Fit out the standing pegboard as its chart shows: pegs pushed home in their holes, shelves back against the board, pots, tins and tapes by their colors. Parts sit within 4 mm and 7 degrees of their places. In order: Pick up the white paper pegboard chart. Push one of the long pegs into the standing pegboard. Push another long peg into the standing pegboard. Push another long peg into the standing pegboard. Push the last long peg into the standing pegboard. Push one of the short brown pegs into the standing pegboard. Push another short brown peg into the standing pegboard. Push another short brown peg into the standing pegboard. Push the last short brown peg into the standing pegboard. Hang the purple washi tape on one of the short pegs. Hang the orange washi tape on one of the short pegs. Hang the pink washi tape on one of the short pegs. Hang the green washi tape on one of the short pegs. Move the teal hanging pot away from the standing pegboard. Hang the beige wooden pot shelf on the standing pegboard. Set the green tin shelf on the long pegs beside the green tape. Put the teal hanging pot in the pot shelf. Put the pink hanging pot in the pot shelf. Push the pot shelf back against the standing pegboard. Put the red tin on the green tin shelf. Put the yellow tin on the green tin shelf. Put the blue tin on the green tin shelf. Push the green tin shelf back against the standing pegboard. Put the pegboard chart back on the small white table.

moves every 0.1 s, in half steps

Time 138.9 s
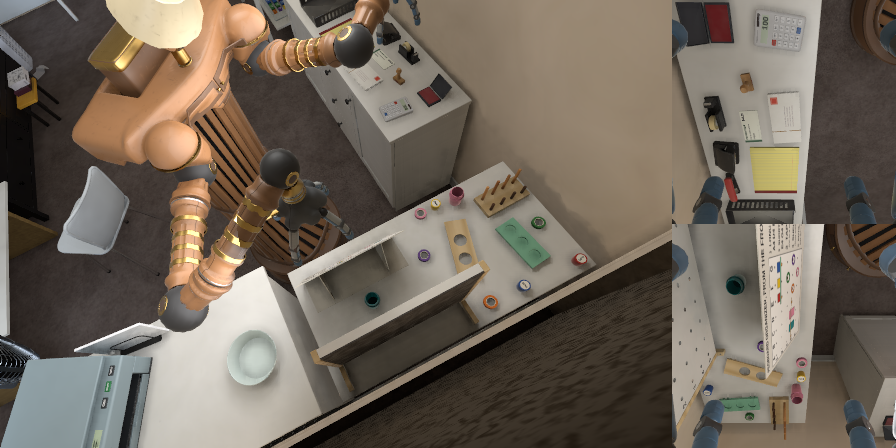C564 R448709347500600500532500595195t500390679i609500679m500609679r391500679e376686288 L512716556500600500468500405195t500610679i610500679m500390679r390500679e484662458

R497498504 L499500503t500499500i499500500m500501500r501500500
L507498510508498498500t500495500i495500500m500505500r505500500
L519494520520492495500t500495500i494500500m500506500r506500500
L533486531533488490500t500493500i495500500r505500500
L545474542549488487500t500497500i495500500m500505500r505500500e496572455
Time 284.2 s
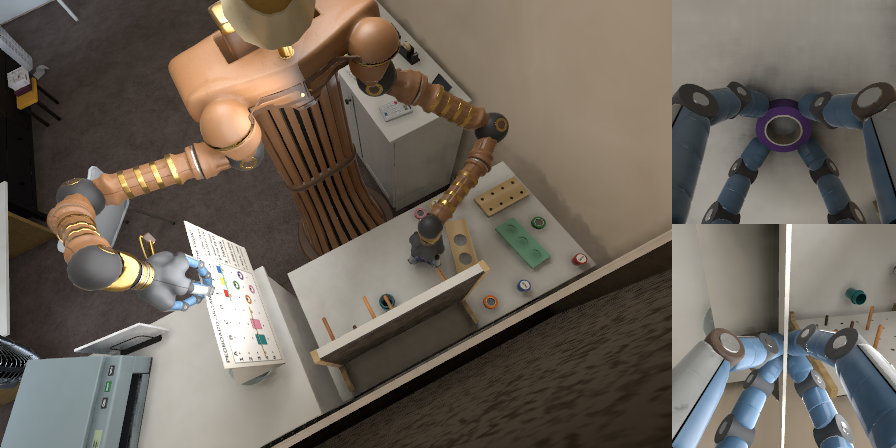C564 R382696302519598510593485467003t500490678i512500678m500512678r489500678e299670360 L534840365500600500583500555044t500531679i532500679m500467679r468500678e594755449

L501484503r511500495
L499466502498500499500
L492456499490498498500
L480454492480496496500
L457454478470494494500
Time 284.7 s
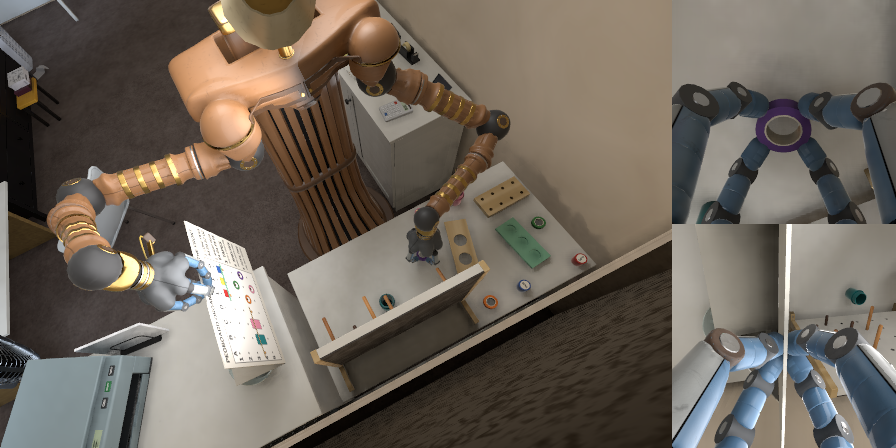C564 R382696302519598510593485467003t500490678i512500678m501512678r489500678e299670360 L531830363502599490582504557044t500531679i532500679m500467679r468500678e595754451

L434456465462492493500
L423460456460492492500
L420462453460492492500
L419466450460492492500
L421468449462492493500
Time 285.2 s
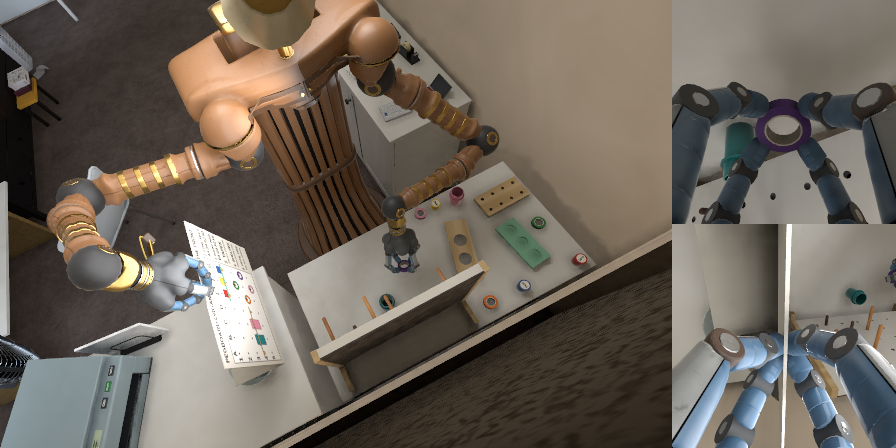C564 R382696302519598510593485467003t500490678i512500678m500512678r489500678e299669360 L510819348511589456578520559044t500531679i532500679m500467679r468500678e587763443

L421470449462492493500
L420472446460492492500
L421474444460492492500e437536436
L422476442462492493500e432534434
L423478441460492492500e427534436
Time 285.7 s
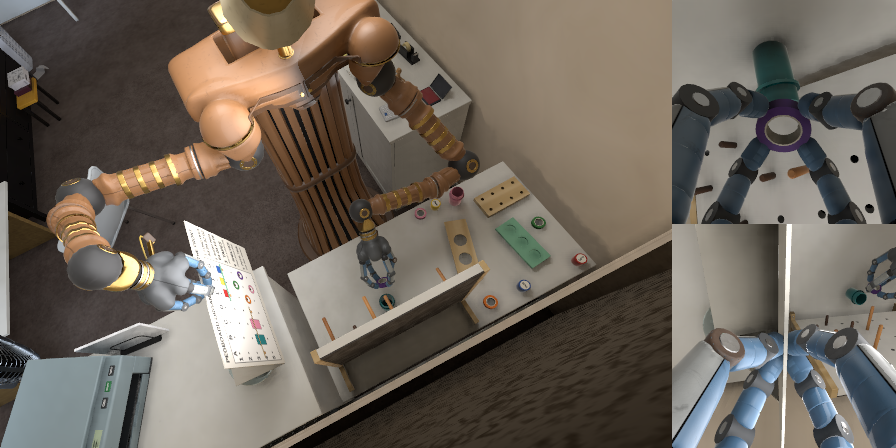C564 R382696302519598510593485467003t500490678i512500678m500512678r489500678e299669360 L489811331520568429576535556044t500531679i532500679m500467679r468500678e571774426

L423480441460492492500e420532437
Rt499516490i483490489r520504488 L423482439460490492500e414528439
L424484437460490492500e412524441
L424488437460490492500e409518442
L425490435460490492500e405514442
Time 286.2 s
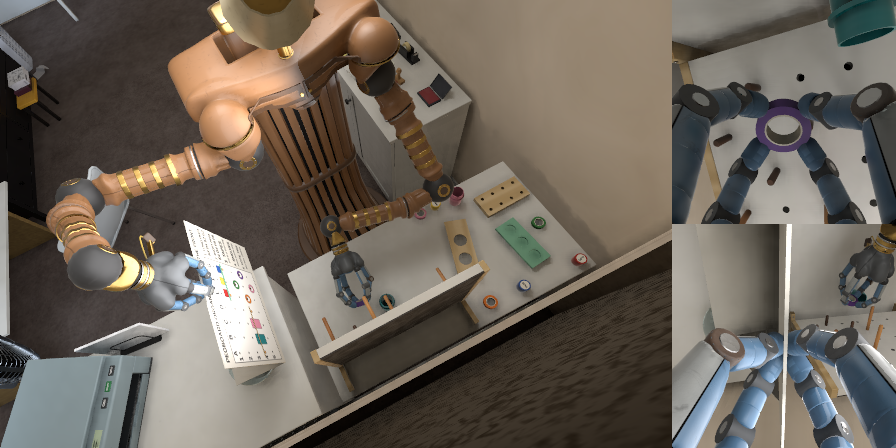C564 R382696302519598510593485467003t500489678i512500678m501512678r489500678e299669360 L469806313532538413573549548044t500531679i532500679m500467679r468500678e547781410

L426492431460490492500e401508445
L429494430460492492500e395518462
L436498435462492493500e391532486
L442502440465492495500e392530495
L455504447472494495500e407508484
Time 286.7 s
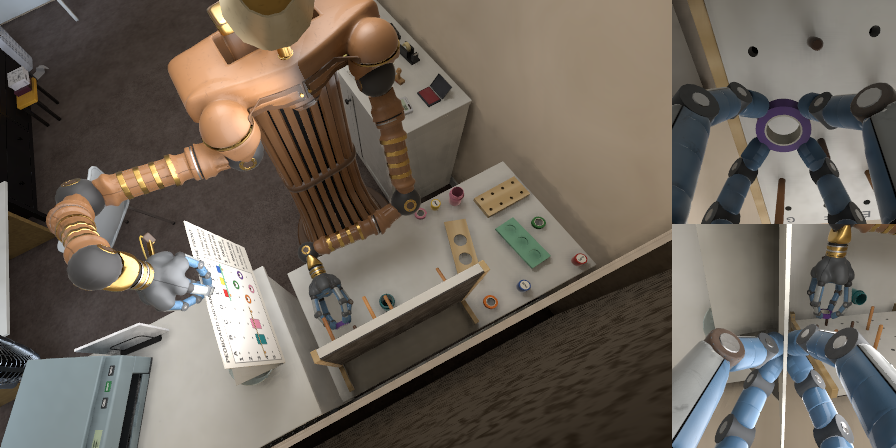C564 R382696302519598510593485467003t500489678i512500678m501512678r489500678e299669360 L451804294543505410572559537044t500531679i532500679m500467679r468500678e518787401

L469506453478496495500
L484504465486498497500
L495502485
L501500498498502499500
hold
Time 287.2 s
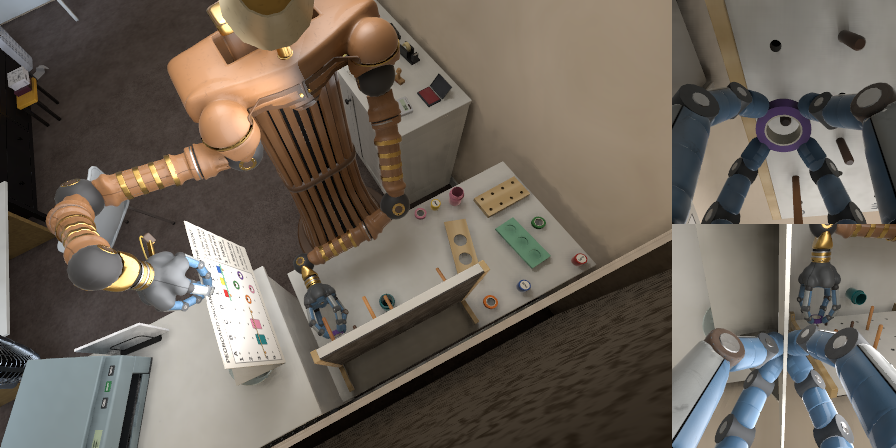C564 R382696302519598510593485467003t500489678i512500678m501512678r489500678e299669360 L448805288544496410572561533044t500531679i532500679m500467679r468500678e508785398

L501498503
L503494497
L510490487
L516490476500502500500
L519494469
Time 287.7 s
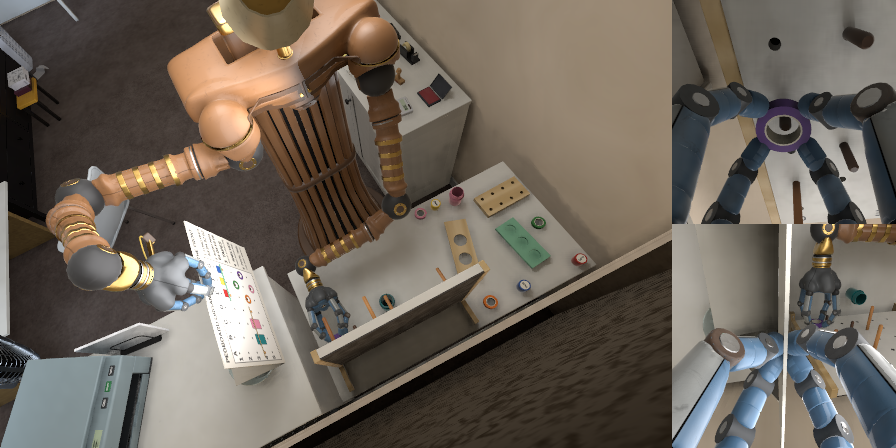C564 R382696302519598510593485467003t500489678i512500678m501512678r489500678e299669360 L450803283543497410573561533044t500531679i532500679m500467679r468500678e509784397

L518500471
L513506479
L506506490
L503502497
hold
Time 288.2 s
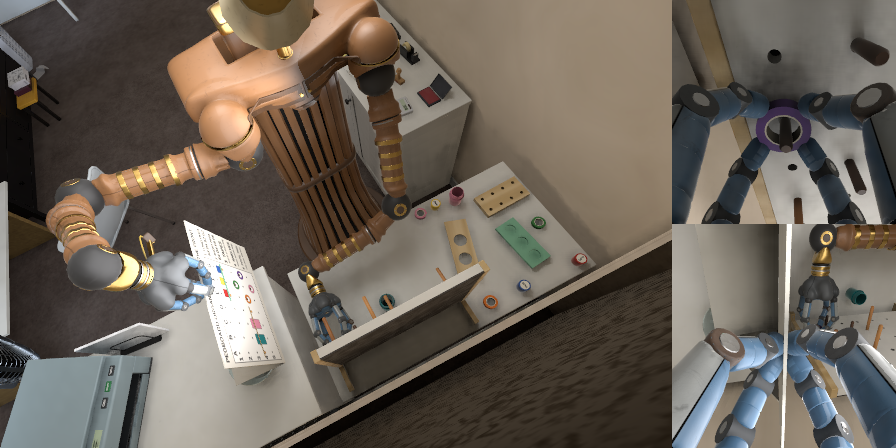C564 R382696302519598510593485467003t500489678i512500678m501512678r489500678e299669360 L453805279543496410573561532044t500531679i531500679m500467679r468500678e509783395

hold
hold
Lt500496499i494500498m500507498r506500498
Lt500501500i499500500m500501500r501500500
Li501500500m500499500r499500500
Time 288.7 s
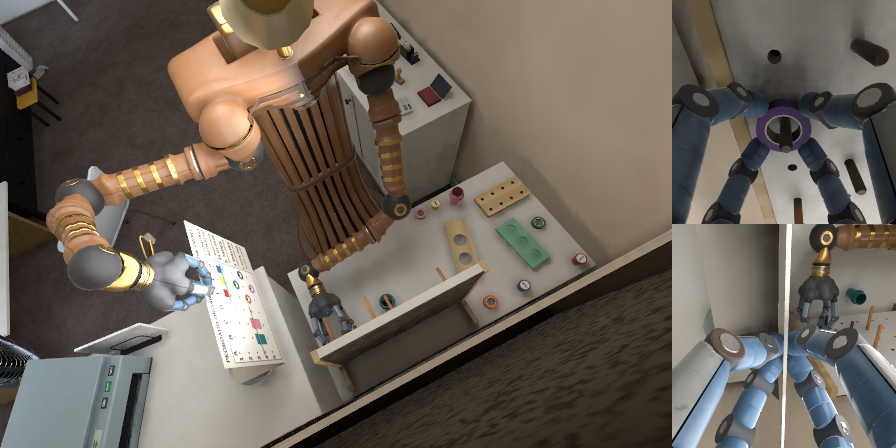C564 R382696302519598510593485467003t500489678i512500678m501512678r489500678e299669360 L453805279543496410573561532046t500532679i532500679m500466680r467500679e509783395

Lt500502500i502500500m500499500r499500500
Li502500499m500498499r498500499
Lt500503499i503500499m500498499r498500499
Lt500509500i508500500m500491499r491500500
Lt500509500i509500500r491500500
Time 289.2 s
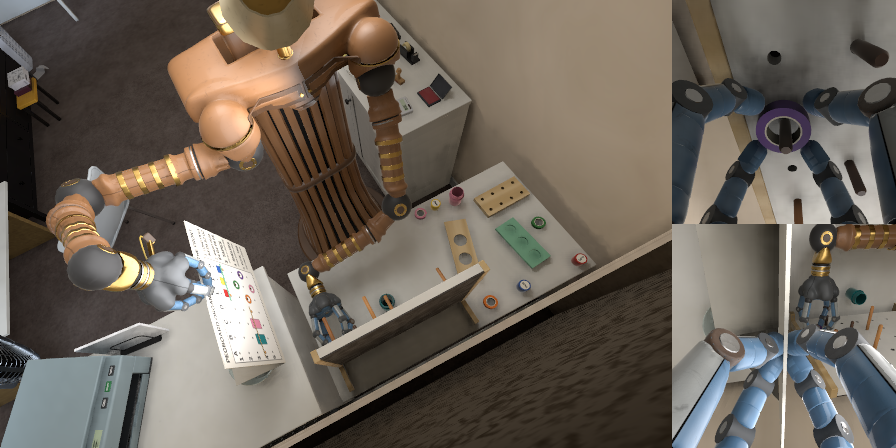C564 R382696302519598510593485467003t500489678i512500678m501512678r489500678e299669360 L453805279543497410573561533058t500539679i538500679m500460678r461500678e509783395

Lm500495500r494500500
hold
hold
Rt499516490r520505487
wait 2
L497498514
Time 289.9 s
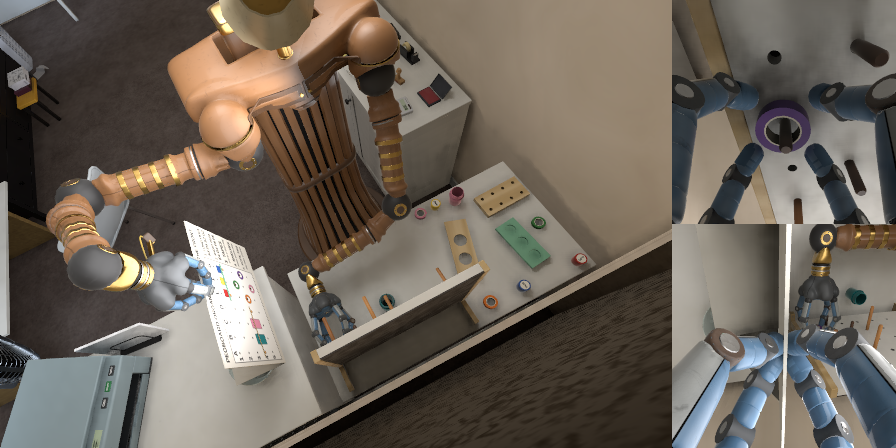C564 R382696302519598510593485467003t500489678i512500678m501512678r489500678e299669360 L453805279543497410573561533066t500543679i543500678m500457679r457500678e509783395

L487498532e495504502
L485496548e499508508
L493492560e508516518
L515490571e528522531
L541486579e554526543
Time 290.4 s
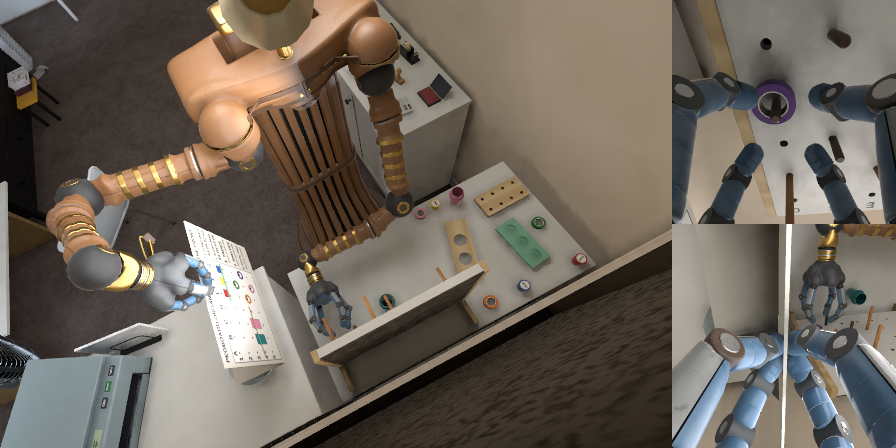C564 R382696302519598510593485467003t500489678i512500678m501512678r489500678e299669360 L451804292543497410573560533065t500543679i543500678m500457679r457500678e513787401

L565482580e572524551
L575482580e578518553
L580482575e579510551
L581486572e579502551
L587486568e580494547
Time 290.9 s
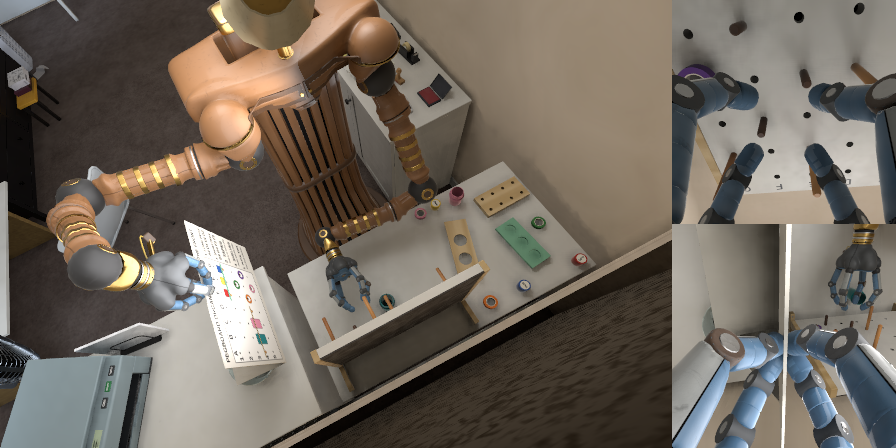C564 R382696302519598510593485467003t500489678i512500678m501512678r489500678e299669360 L470800313542497409573561532065t500543679i543500678m500457679r457500678e537791416

L590488566e583486545
L591490563e582478544
L593490559e582472544
L595492558500496500500e581466546
L596494556504496501500e582460548
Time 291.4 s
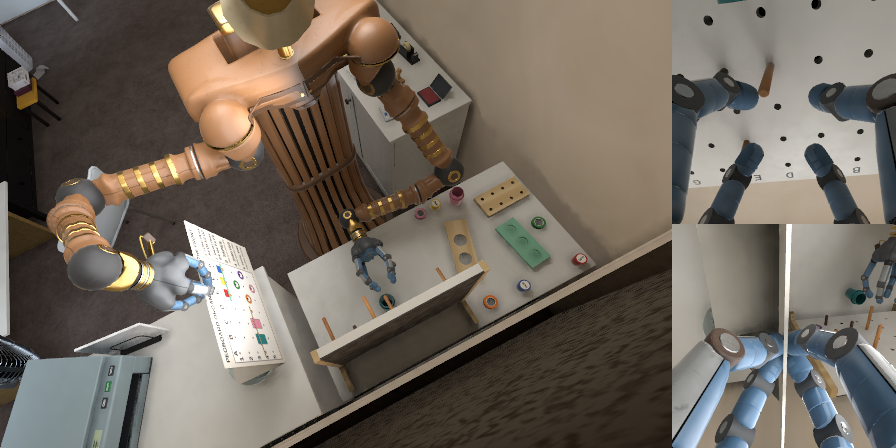C564 R382696302519598510593485467003t500489678i512500678m501512678r489500678e299669360 L495797329542497409573560532066t500543679i543500678m500457679r457500678e562783429

L597496552506498502500
L599498549507498503500
L602500546509496504500
L603500544513498505500
L605502540512498507500t500501500m500499501e575426565
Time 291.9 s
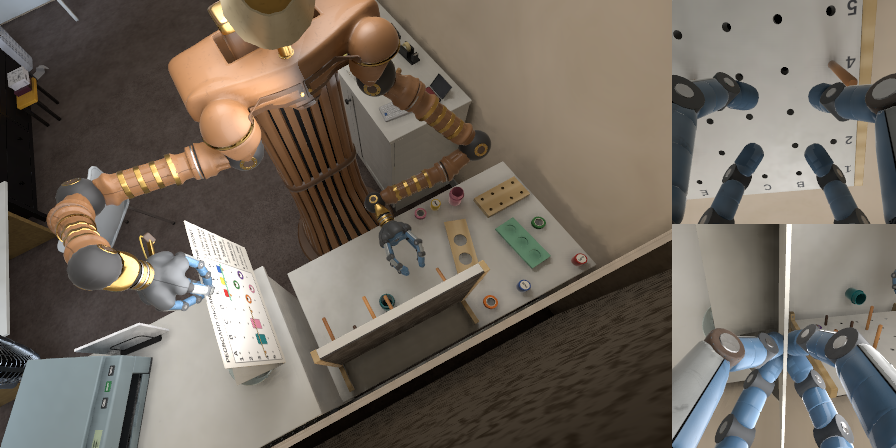C564 R382696302519598510593485467003t500489678i512500678m501512678r489500678e299669360 L522797342543507410570560538065t500543679i543500678m500457679r457500678e585768446

L604504536514498508500e570420563
L604508531517498507500e562418566
L605510528519498507500e557414566
L606510521521498511500e551406561
L607512513523498512500e545400553
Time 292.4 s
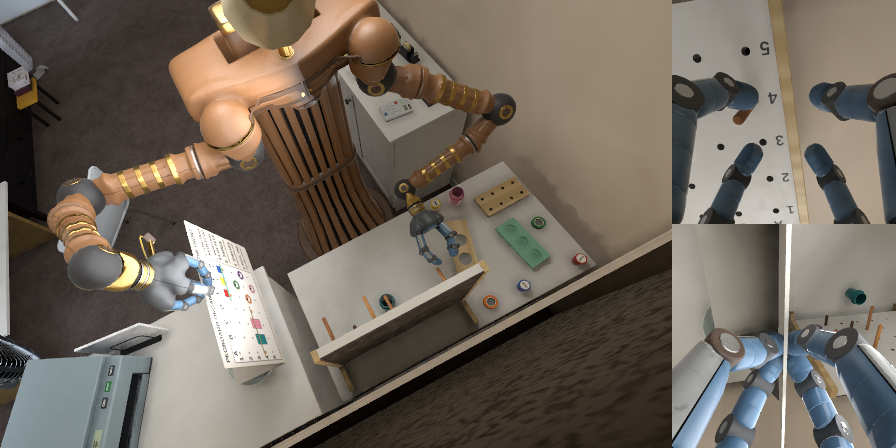C564 R382696302519598510593485467003t500489678i512500678m501512678r489500678e299670360 L551801350543524413565558548068t500544679i543500678m500456679r457500678e601745464

L605516506527498513500e538396539
L607520498531498515500e533390524
L603522486534498518500e527380496
L599526473539498522500e521370465
L587524462540498523500e510370433
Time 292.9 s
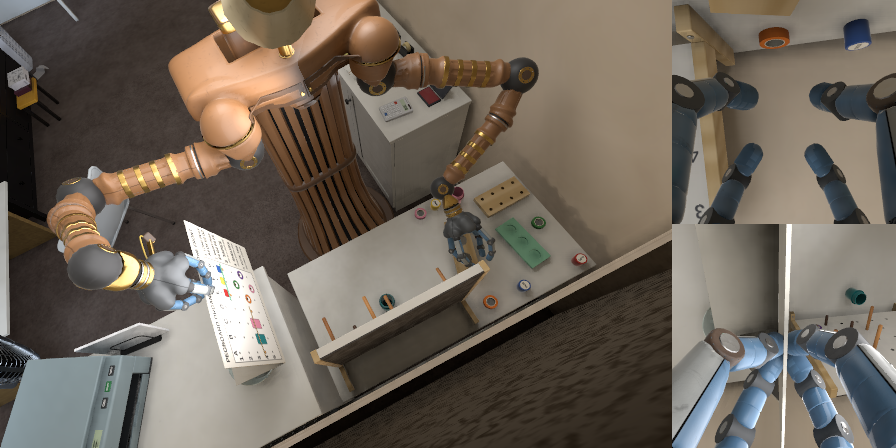C564 R382696302519598510593485467003t500489678i512500678m501512678r489500678e299669360 L579808347538554425556551565067t500544679i543500678m500456679r457500678e609715467

L567522456540496523500
Rt499516490m491482489r521505486 L549520453539496522500
L536518454536496519500
L524516458532496517500
L517516459530496516500e454420380
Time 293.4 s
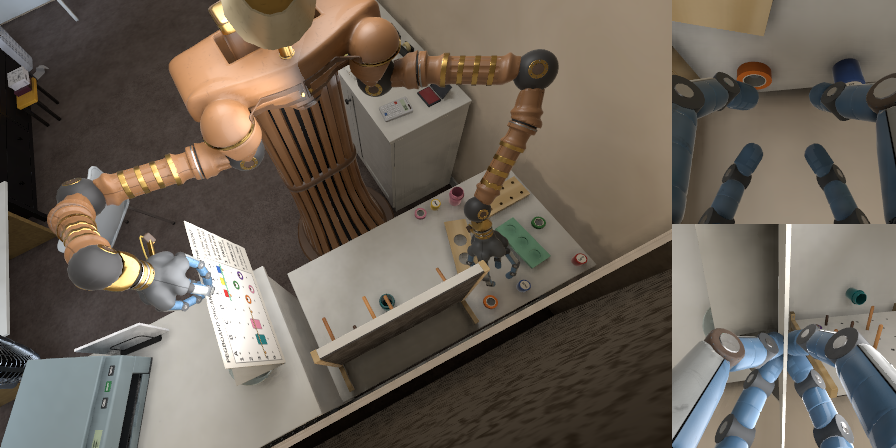C564 R382696302519598510593485467003t500490678i512500678m501512679r489500678e299670360 L592816335527581449545536582067t500544679i543500678m500456679r457500678e605688441

L514512460528496516500e449432387
L507510462524496514500e454460406
L503512467523496513500e462484424
L502514468523496513500e473514439
L500516463524496514500e482544449
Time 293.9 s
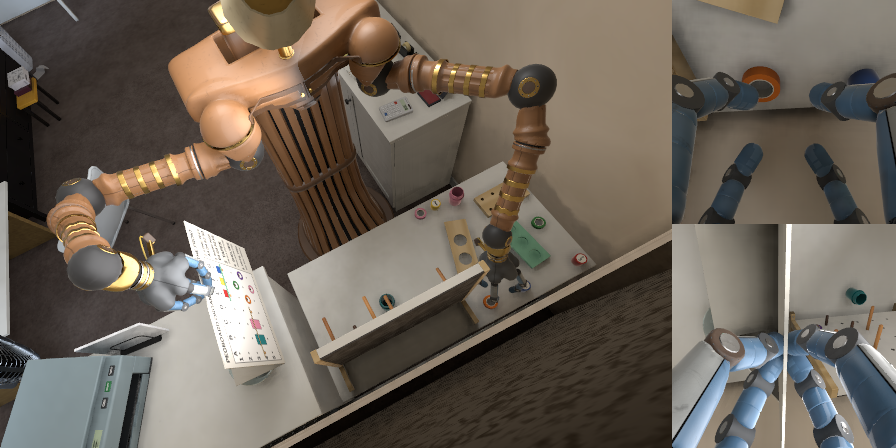C564 R382696302519598510593485467003t500490678i512500678m501512679r489500678e299669361 L593820324517594469538522590067t500544679i543500678m500456679r457500678e595680419

L493526458530496516500e487586452
L488536456535494521500e483618450
L488538471529494520500
L490532487520498515500
L496518499
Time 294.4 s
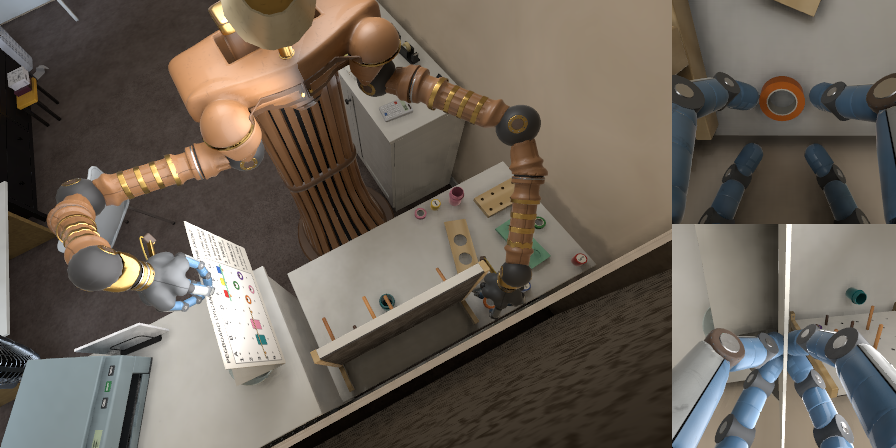C564 R382697302519598510593485467003t500490678i512500678m501512679r489500678e298669361 L590829315501600496533503594067t500544679i543500678m500456679r457500678e590703408

L498504504502500501500
L502498505
hold
L502502501
L501518503
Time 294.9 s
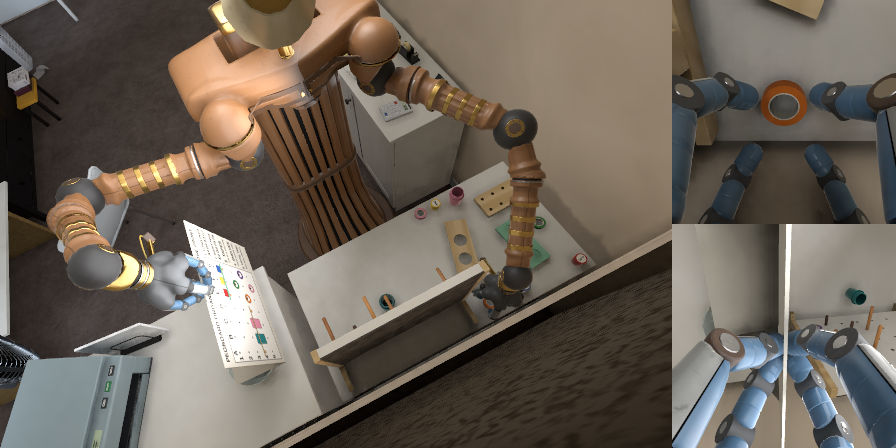C564 R382696302519598510593485467003t500489678i512500678m501512679r489500678e298669361 L590830315501600497533503595067t500544679i543500678m500456679r457500678e590704407

L500536504
L499544504e494554498
L499540504t500498500i499500501m500503500e494554498
L500526504t500494500i496500501m500507500r504500501e493532495
Lm500507499e495514496
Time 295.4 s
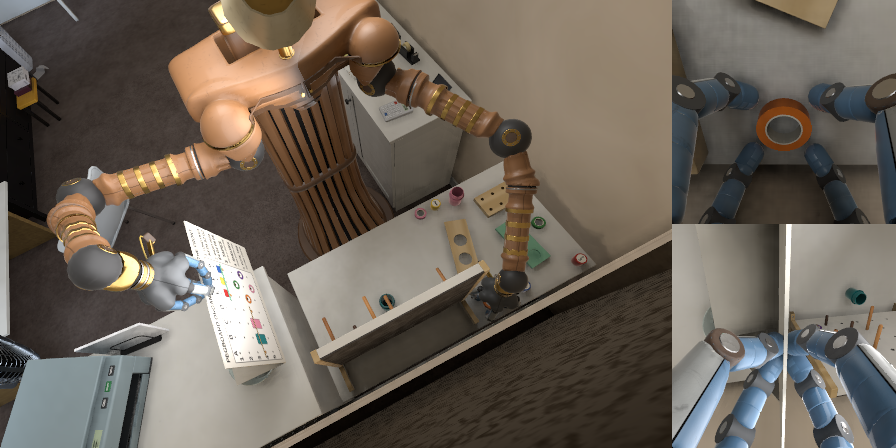C564 R382696302519598510593485467003t500490678i512500678m501512679r489500678e298669361 L590839316501600497532502595063t500541679i542500679m500459680r457500679e589713407

Lt500495500i494500500m500507499r504500500
Lt500495500i494500500m500506500r506500500
Lt500495500i494500500m500505500r506500500
Lt500495500i494500500m500505500
Lt500495500i494500500m500506500r506500500
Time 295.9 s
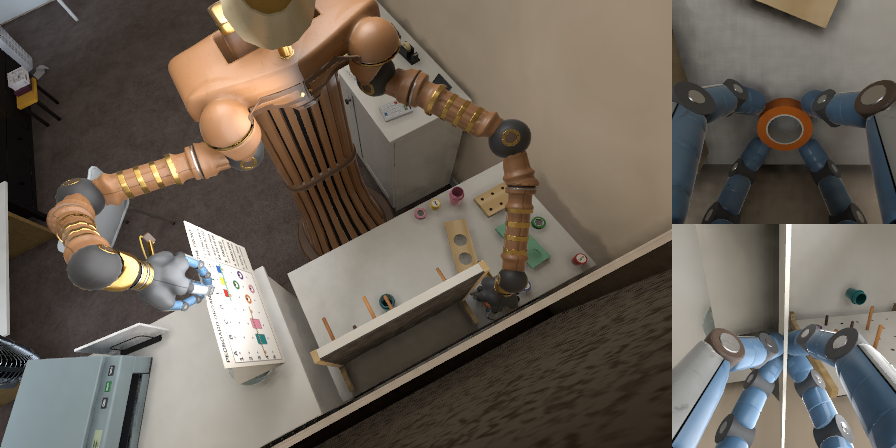C564 R382696302519598510593485467003t500489678i512500678m501512679r489500678e298669361 L590839316501600497533502595047t500534679i535500679m500467679r465500679e589714407

Lt500500499i494500500m500501500r506500500
Lt500498499i498500499m500503499r502500499
Lt500495498i494500497m500508496r506500497
Lt500491497i490500495m500512495r510500495
Lt500490496i487500495m500514494r513500494
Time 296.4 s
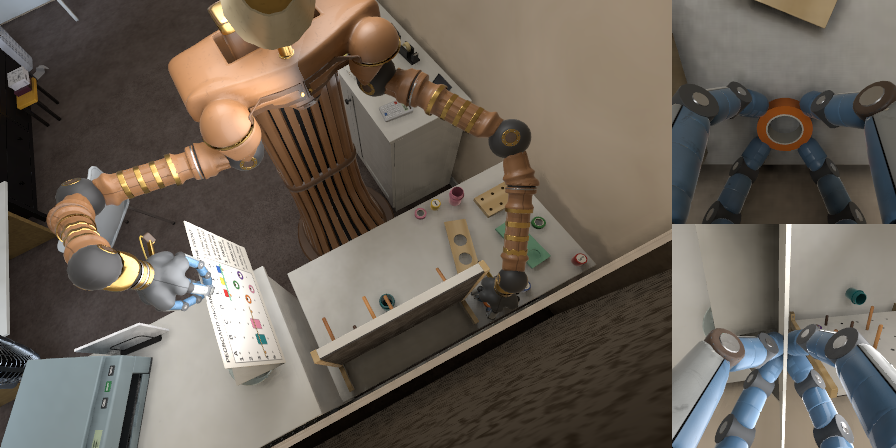C564 R382696302519598510593485467003t500489678i512500678m501512679r489500678e298669361 L590839316501600497532502595045t500533679i532500679m500468679r467500679e589714407

L501488503i488500495
L501470503
L500454511
L495448524
L489444549500500500500e524446531
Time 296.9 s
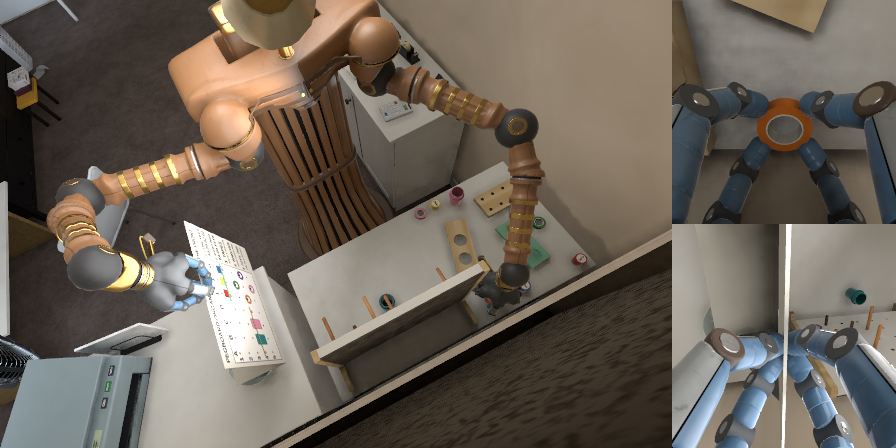C564 R382696302519598510593485467003t500489678i512500678m501512679r489500678e298669361 L589830319501600497532503595044t500532679i532500679m500468679r467500679e592707411

Re505498493 L483442573e530432549
L479442584e529432555
L473446588e526438558
L463448586e521442556
L456448582e513442548
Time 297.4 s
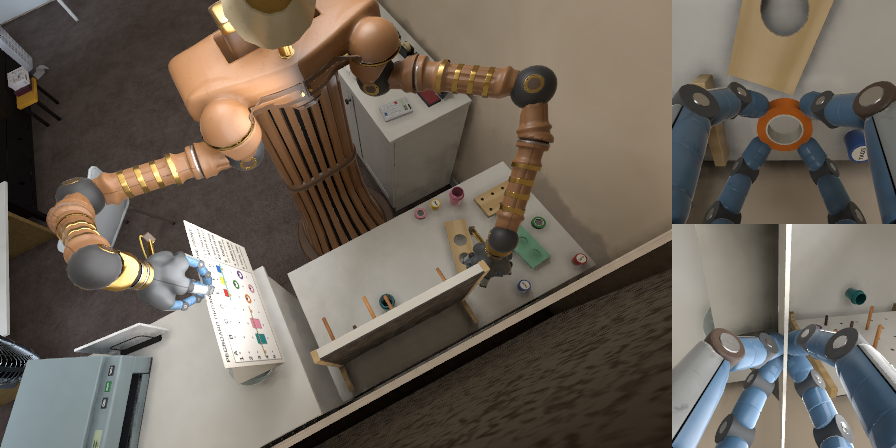C564 R382696302519598510593485467003t500490678i512500678m501512679r489500678e298669361 L581815341502600496532503595044t500532679i532500679m500468679r467500679e600687427

L448450576e506444539
L439452570
L426454561e508480533
L418458549e506492522
L410464530501494503500
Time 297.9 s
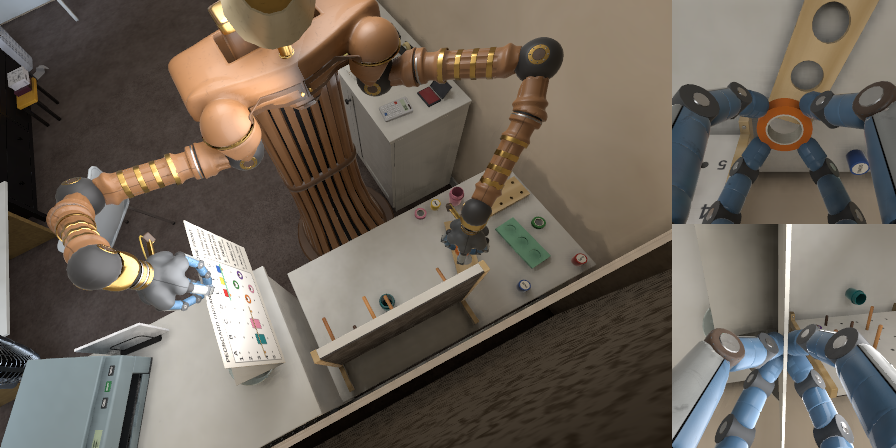C564 R382696302519598510593485467003t500490678i512500678m501512679r489500678e298669361 L562802357502600496532503595044t500532679i532500679m500468679r467500679e602675437

L404470517500488506500
L400476503496480509500e488496471
L400482492492474510500e486502464
L399486483489472511500e489512463
L401492477485470511500e490522461
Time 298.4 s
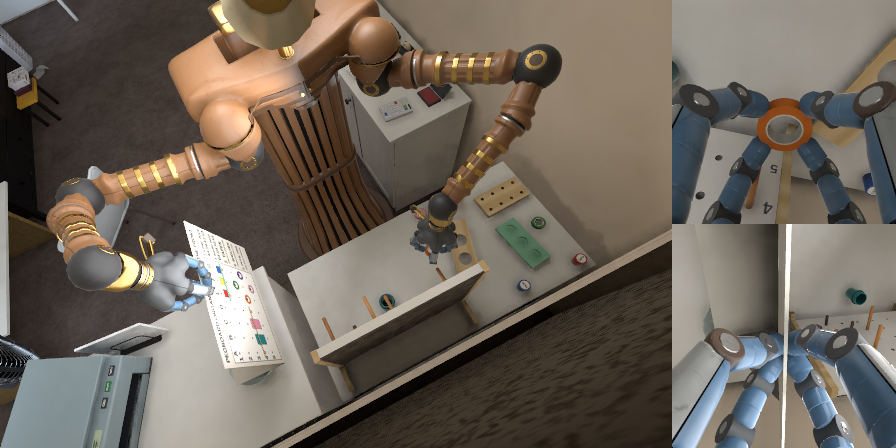C564 R382697302519598510593485467003t500490678i512500678m501512679r489500678e299669361 L535797355496599489509512599044t500532679i532500679m500468679r467500679e599674430

L402496469478468511500e488532456
L407500464475468509500e490544455
L409504463471470508500e491564453
L408508461465470505500e489586448
L410508457461470506500e478606442
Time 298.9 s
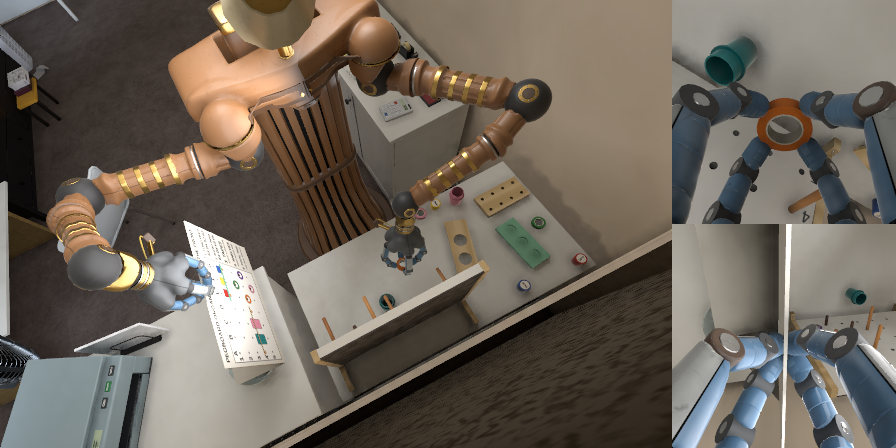C564 R382696302519598510593485467003t500489678i512500678m501512679r489500678e299669361 L509798343497593462479536591044t500532679i532500679m500468679r467500679e595688417

Re504498495 L415510455455470504500e469624438
L421512455452470500500e454630432
L427514457453472498500e438630430
L435512459452474496500e426622431
L442514462451474493500e415614433
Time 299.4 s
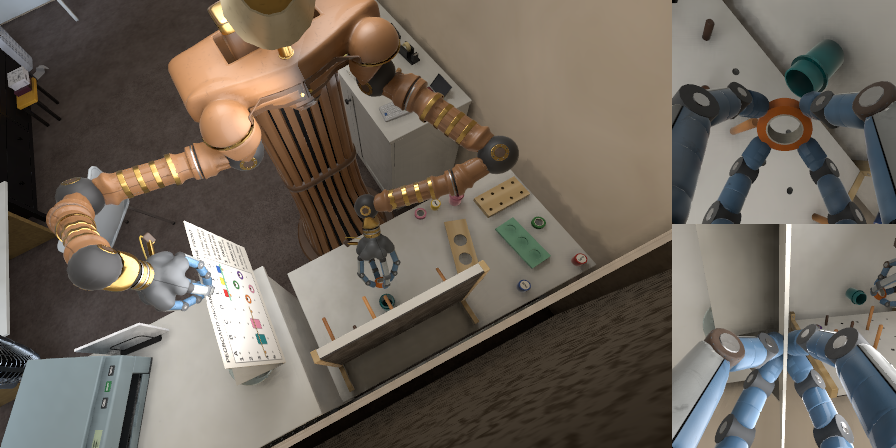C564 R382697302519598510593485467003t500489678i512500678m501512679r489500678e299669361 L489801329511569429459568560044t500532679i532500679m500468679r467500679e581720399

L449514462451476493500e406602438
L453516462450476491500e400592442
L462516461450478491500e397582452
L469514459450478491500e399574461
L479514455451478489500e408584482
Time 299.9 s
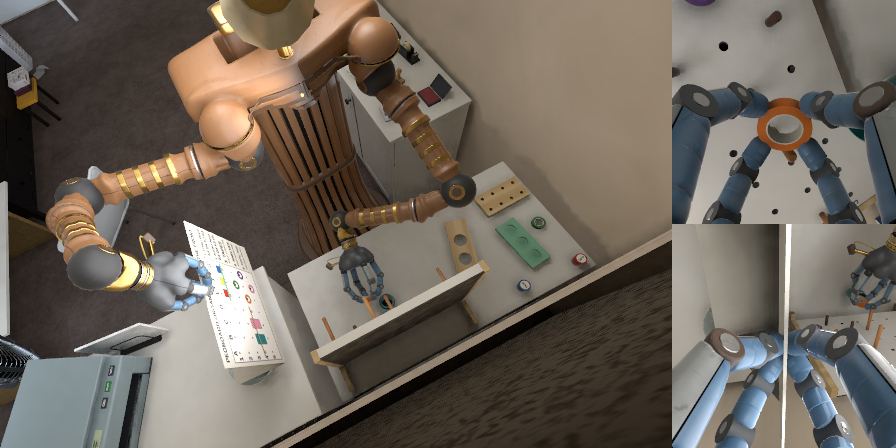C564 R382696302519598510593485467003t500490678i512500678m501512679r489500678e299669361 L478803316532531411456588515044t500532679i532500679m500468679r467500679e556744385

L487514452453478488500e421598505
L500510452459482490500e437588518
L508508458467486491500e455566521
L513504468477490493500e470544516
L513502479485494494500e484530513
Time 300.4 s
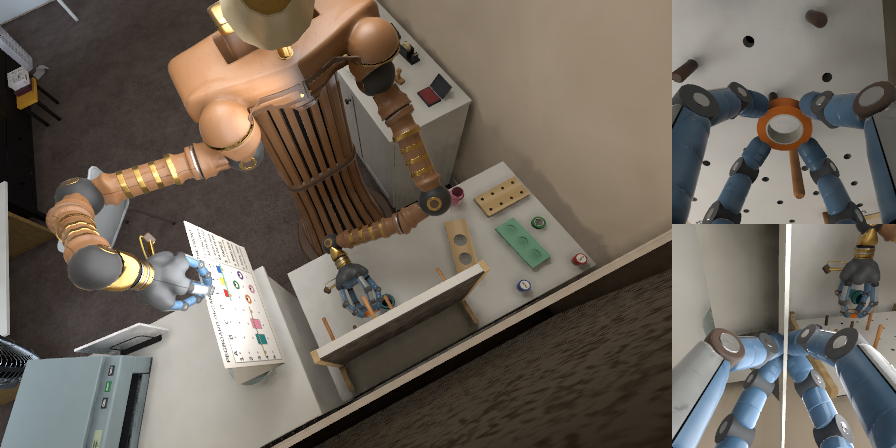C564 R382696302519598510593485467003t500489678i512500678m501512679r489500678e299669361 L479805304547502412462591481044t500532679i532500679m500468679r467500679e540764388

L509500489491498496500e494514509
hold
hold
hold
L506490490500502500500e507508509
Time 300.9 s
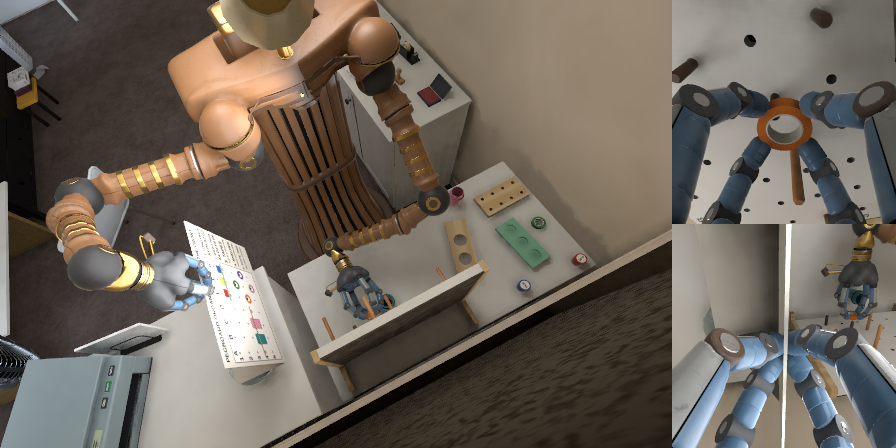C564 R382696302519598510593485467003t500490678i512500678m501512679r489500678e299669361 L479804303547499412463591479044t500532679i532500679m500468679r467500679e540766389

L511486479498504499500e513516520
L518490473e512522524
L518496471e505524524
L515504474e501516513
L511510483
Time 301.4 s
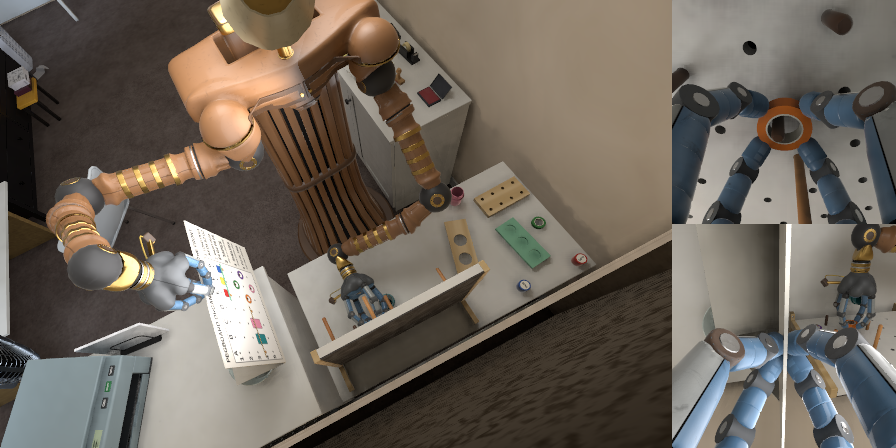C564 R382696302519598510593485467003t500490678i512500678m501512679r489500678e299669361 L483804295546498411463591479044t500532679i532500679m500468679r467500679e542771395

L505506493
hold
hold
Lt500493497i491501496m500511495r509500496
Lt500498499i497500499m500504499r503500499
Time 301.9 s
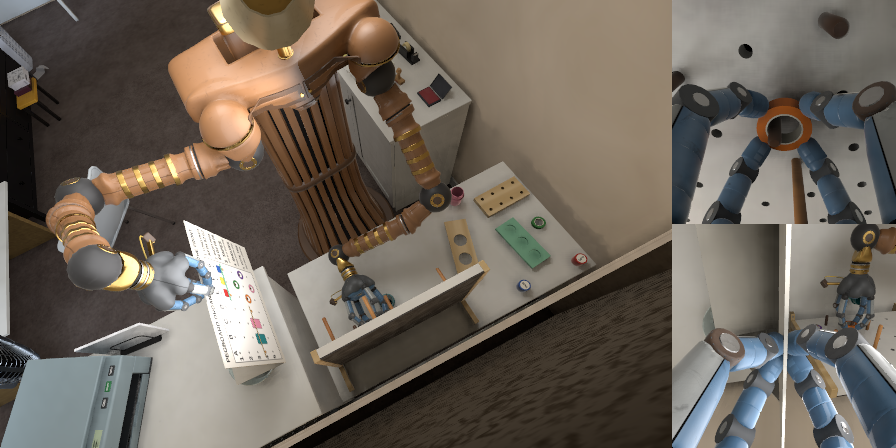C564 R382696302519598510593485467003t500490678i512500678m501512679r489500678e299669361 L484804294545498411463591479045t500532679i532500679m500468679r467500679e542771395

Lt500501500i501500500m500499500r499500500
Lt500501500i501500500m500499500r499500500
Lt500502500i502500500m500498500r498500500
Lt500502500i502500500m500498500r498500500
Lt500506500i506500500m500494500r495500500
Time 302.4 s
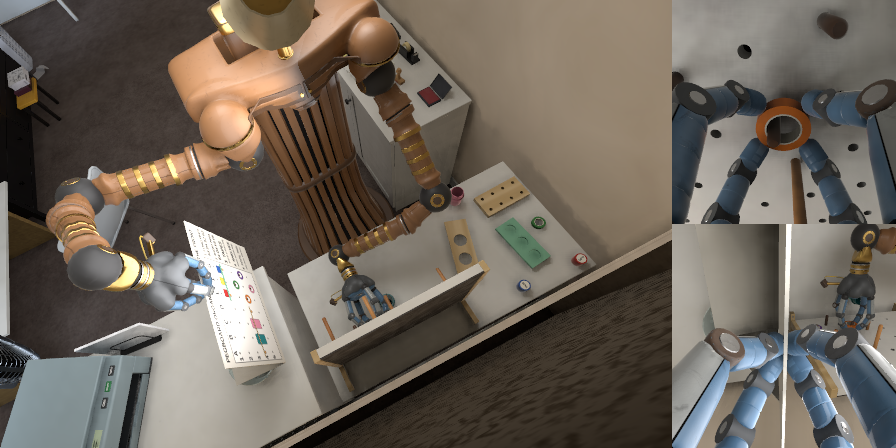C564 R382696302519598510593485467003t500490678i512500678m501512679r489500678e299669361 L484804294545498411463591479051t500535679i535500679m500465680r464500679e542771395

L501498503t500508500i509500500m500491499r492500500
Ri482489489m490481488 Li507500500m500493499
hold
L501498503
hold
